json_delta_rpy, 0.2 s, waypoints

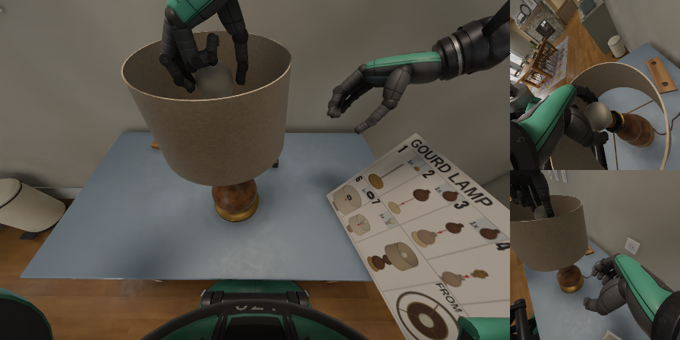R 419 -177 347, -34 47 -81, 82 57 -1, 47, tips 15 16 124, 21 78 125, 4 78 125, -13 78 122, -27 80 110. L 415 63 423, 0 -1 -100, 16 -99 1, 63, tips 15 -7 124, 24 -86 125, 7 -86 125, -10 -40 66, -22 -39 60. Base. Head 0 45. Camera 142 0 550, 60 0 -80, 0 -100 0

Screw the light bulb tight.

{"right": {"position": {"x": -0.4, "y": 0.5, "z": -0.1}, "rotation": {"roll": -0.4, "pitch": 0.1, "yaw": 0.0}, "thumb": {"thumb_x": -0.2, "thumb_y": -0.2, "thumb_z": -0.4}, "ring": {"ring_x": 0.2, "ring_y": 0.0, "ring_z": -0.3}, "little": {"little_x": -0.3, "little_y": 0.4, "little_z": -0.6}}, "left": {"rotation": {"roll": 0.1, "pitch": 0.1, "yaw": 25.5}, "thumb": {"thumb_x": 0.2, "thumb_y": 0.2, "thumb_z": 0.0}, "index": {"index_x": 0.0, "index_y": 0.2, "index_z": 0.0}, "ring": {"ring_x": 0.0, "ring_y": 0.1, "ring_z": 0.0}, "little": {"little_x": 0.5, "little_y": -0.2, "little_z": -0.9}}, "base": {"forward": 0.0, "left": 0.2, "turn_left": 0.0}}
